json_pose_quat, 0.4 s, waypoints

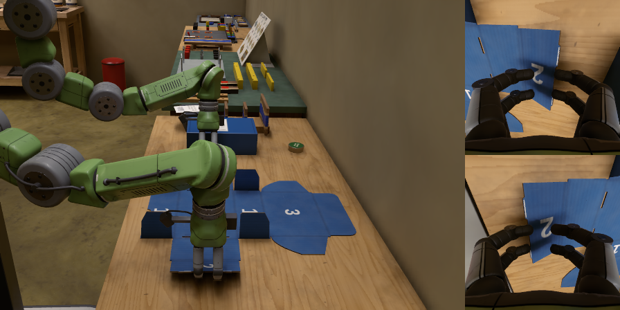R 534 -272 40, 1 20 -98, 2 98 20, 24, tips 18 -20 130, 18 20 130, -18 20 131, -18 -28 133. L 541 230 41, 0 -20 -98, 1 98 -20, 28, tips 18 24 131, 18 -20 131, -18 -20 130, -18 23 131. Base. Camera 516 -962 603, 8 90 -42, 100 -7 4
{"right": {"position": [0.534, -0.272, 0.040], "rotation": [0.002, 0.008, 0.995, 0.100], "gripper": 0.024, "thumb": [0.018, -0.020, 0.130], "index": [0.018, 0.020, 0.130], "middle": [-0.018, 0.020, 0.131], "ring": [-0.018, -0.028, 0.133]}, "left": {"position": [0.541, 0.230, 0.041], "rotation": [0.000, 0.004, 0.995, -0.098], "gripper": 0.028, "thumb": [0.018, 0.024, 0.131], "index": [0.018, -0.020, 0.131], "middle": [-0.018, -0.020, 0.130], "ring": [-0.018, 0.023, 0.131]}, "base": [0.000, 0.000, 0.000]}

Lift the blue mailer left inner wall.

{"right": {"position": [0.534, -0.243, 0.076], "rotation": [-0.001, 0.005, 0.994, 0.105], "gripper": 0.028, "thumb": [0.018, -0.022, 0.130], "index": [0.018, 0.022, 0.131], "middle": [-0.018, 0.022, 0.131], "ring": [-0.018, -0.014, 0.128]}, "left": {"position": [0.540, 0.201, 0.077], "rotation": [-0.003, 0.003, 0.995, -0.103], "gripper": 0.021, "thumb": [0.018, 0.022, 0.131], "index": [0.018, -0.018, 0.131], "middle": [-0.018, -0.018, 0.130], "ring": [-0.018, 0.021, 0.131]}}
